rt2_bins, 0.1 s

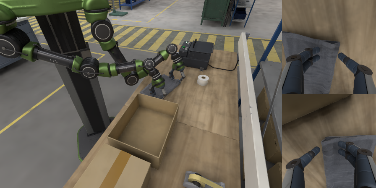R 297 478 896, -4 2 -100, -86 -50 2, 46, tips 0 -33 146, 12 31 146, -12 31 146. L 181 688 896, -2 -2 -100, 87 48 -2, 46, tips 0 32 145, 12 -31 147, -12 -31 147. Camera 975 139 1573, -72 23 -66, 35 94 -5

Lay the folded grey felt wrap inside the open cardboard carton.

0 129 128 122 128 130 131 161 128 128 128 128 128 128 128 128 128 129 129 122 126 131 128 161 128 128 128 128 128 128 128 128 128
